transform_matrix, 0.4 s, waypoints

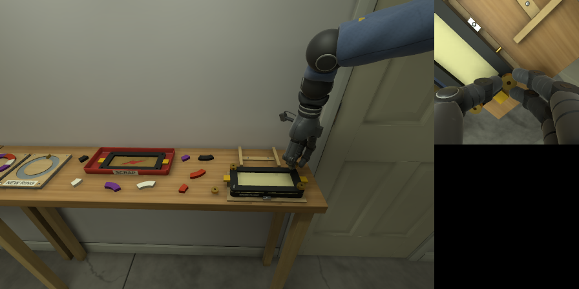R 690 -243 960, -1 0 -100, 67 -74 -1, 11, tips 0 -17 176, 15 17 178, -15 15 178. Base. Head 2 35. Camera 144 -3 1413, 82 3 -58, 3 -100 0
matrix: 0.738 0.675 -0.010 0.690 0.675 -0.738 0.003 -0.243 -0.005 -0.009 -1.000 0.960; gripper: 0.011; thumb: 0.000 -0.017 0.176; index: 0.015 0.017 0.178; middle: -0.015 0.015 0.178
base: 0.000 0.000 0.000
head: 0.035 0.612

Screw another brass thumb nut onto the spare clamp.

matrix: 0.739 0.674 -0.010 0.690 0.674 -0.739 0.003 -0.243 -0.005 -0.010 -1.000 0.954; gripper: 0.000; thumb: 0.000 -0.006 0.171; index: 0.015 0.009 0.174; middle: -0.015 0.007 0.174
head: 0.033 0.613
